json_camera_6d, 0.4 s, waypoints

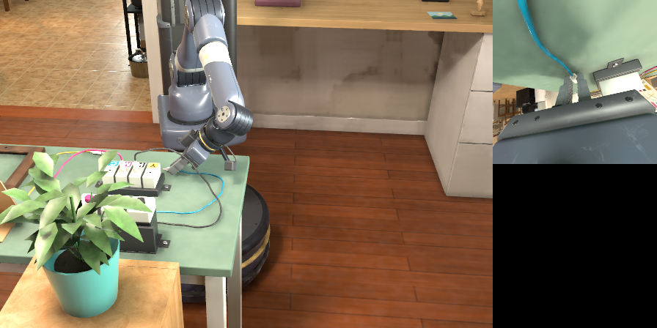R -184 9 1463, -70 52 49, -20 52 -83, 12. Base. Camera 802, 0 -85 -53
{"arm": {"position": [-0.184, 0.009, 1.463], "rotation": [0.688, 0.676, 0.262, -0.198, 0.523, -0.829], "gripper": 0.012}, "base": [0.000, 0.000, 0.000]}

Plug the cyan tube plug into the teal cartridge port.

{"arm": {"position": [-0.207, -0.041, 1.423], "rotation": [0.783, 0.605, -0.142, -0.491, 0.463, -0.738], "gripper": 0.000}, "base": [0.000, 0.000, 0.000]}
